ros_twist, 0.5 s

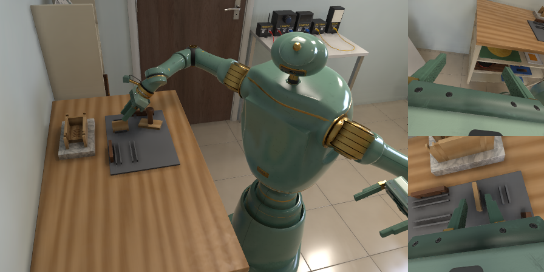R 460 -510 950, 58 -27 -77, -42 -91 0, 35. L 253 410 1063, 76 -44 -48, -51 -86 -2, 110. Base. Camera 978 507 1728, -55 -57 -62, -75 66 6

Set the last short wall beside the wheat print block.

right_twist: {linear: {x: 0.029, y: -0.014, z: -0.055}, angular: {x: 0.00, y: 0.01, z: 0.00}}
right_gripper: {position: 0.035}
left_twist: {linear: {x: 0.000, y: 0.000, z: 0.000}, angular: {x: 0.00, y: 0.00, z: 0.00}}
left_gripper: {position: 0.110}
cmd_vel: {linear: {x: 0.000, y: 0.000}, angular: {z: 0.000}}
